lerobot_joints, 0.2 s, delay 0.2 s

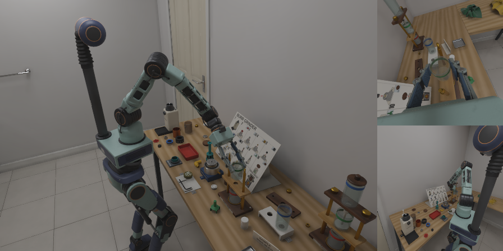R joints 73 34 29 116 77 -50 -47, 283 -541 1008, -11 -77 -63, -99 15 -1, 54. Torso joints 389. Base. Camera -450 -1165 1737, 53 70 -47, 78 -62 -5
{"j1.pos": 73.2, "j2.pos": 33.8, "j3.pos": 29.4, "j4.pos": 116.5, "j5.pos": 76.8, "j6.pos": -50.0, "j7.pos": -47.1, "grip.pos": 39, "t1.pos": 388.8, "forward.pos": 0.0, "left.pos": 0.0, "turn_left.pos": 0.0}

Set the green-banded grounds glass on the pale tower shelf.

{"j1.pos": 73.1, "j2.pos": 34.6, "j3.pos": 28.9, "j4.pos": 117.0, "j5.pos": 75.5, "j6.pos": -49.8, "j7.pos": -46.0, "grip.pos": 32, "t1.pos": 388.9, "forward.pos": 0.0, "left.pos": 0.0, "turn_left.pos": 0.0}
